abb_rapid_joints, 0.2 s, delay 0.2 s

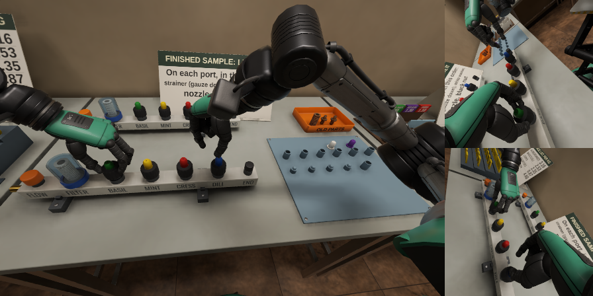R joints 71 54 -42 137 73 -90 38, 392 -96 167, 0 0 -100, 82 57 0, 13, tips 15 27 125, 15 67 125, 7 43 74, -10 40 66, -22 39 60. L joints 108 54 -98 102 125 -65 -56, 465 116 94, 0 0 -100, 12 99 0, 29, tips 17 -24 124, 23 -68 125, 6 -68 124, -10 -43 56, -22 -42 51. Torso joints 220. Base. Head -19 36. Camera 149 -28 408, 67 -26 -69, -32 -95 5
T_ROB_R: MoveAbsJ [71.3,53.5,-42.1,137.4,72.9,-90.2,37.5], vmax, fine, tool0;
T_ROB_R: g_MoveTo 12.7;
T_ROB_R: Set_thumb [15.1,27.3,124.6];
T_ROB_R: Set_index [15.3,66.8,125.1];
T_ROB_R: Set_middle [6.6,43.2,73.8];
T_ROB_R: Set_ring [-10.2,39.9,65.9];
T_ROB_R: Set_little [-21.7,38.7,59.8];
T_ROB_L: MoveAbsJ [107.7,53.8,-97.9,101.8,124.8,-65.3,-56.2], vmax, fine, tool0;
T_ROB_L: g_MoveTo 28.9;
T_ROB_L: Set_thumb [16.5,-24.1,124.3];
T_ROB_L: Set_index [23.2,-68.3,125.0];
T_ROB_L: Set_middle [5.7,-67.7,124.4];
T_ROB_L: Set_ring [-10.2,-42.9,56.3];
T_ROB_L: Set_little [-21.7,-41.5,51.3];
Set_torso [219.9];
Set_base [0.0,0.0,0.0];
Set_head [-18.9,35.5];

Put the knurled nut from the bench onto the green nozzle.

T_ROB_R: MoveAbsJ [71.2,53.6,-42.1,137.4,72.9,-90.2,37.4], vmax, fine, tool0;
T_ROB_R: Set_thumb [15.0,26.8,124.6];
T_ROB_R: Set_index [15.2,66.6,125.1];
T_ROB_R: Set_middle [6.6,43.3,73.9];
T_ROB_R: Set_ring [-10.3,39.9,65.8];
T_ROB_R: Set_little [-21.4,38.7,59.8];
T_ROB_L: MoveAbsJ [104.6,36.4,-95.9,81.8,131.1,-95.3,-100.0], vmax, fine, tool0;
T_ROB_L: g_MoveTo 13.9;
T_ROB_L: Set_thumb [20.0,-61.2,110.2];
T_ROB_L: Set_index [21.1,-51.5,120.1];
T_ROB_L: Set_middle [5.7,-54.6,120.6];
T_ROB_L: Set_ring [-10.6,-42.5,55.7];
T_ROB_L: Set_little [-21.3,-41.5,51.3];
Set_base [-0.1,0.1,0.0];
